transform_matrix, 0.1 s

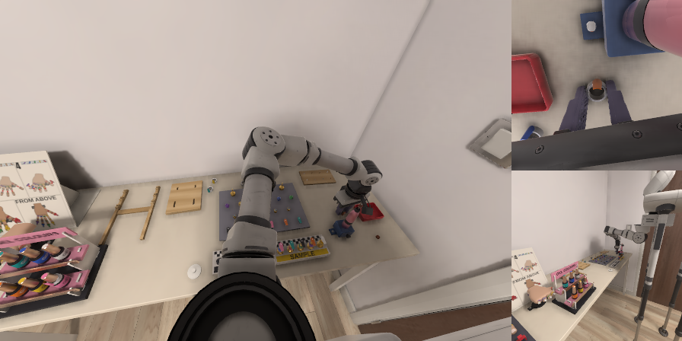R 564 -433 14, 0 0 -100, -11 99 0, 26. Base. Head -10 45. Camera 250 -14 629, 70 -12 -71, -17 -98 0
matrix: -0.994 -0.110 -0.002 0.564 -0.110 0.994 -0.005 -0.433 0.002 -0.005 -1.000 0.014; gripper: 0.026
base: 0.000 0.000 0.000
head: -0.175 0.784

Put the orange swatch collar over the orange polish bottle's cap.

matrix: -0.994 -0.113 -0.001 0.564 -0.113 0.994 -0.004 -0.433 0.001 -0.004 -1.000 0.041; gripper: 0.022
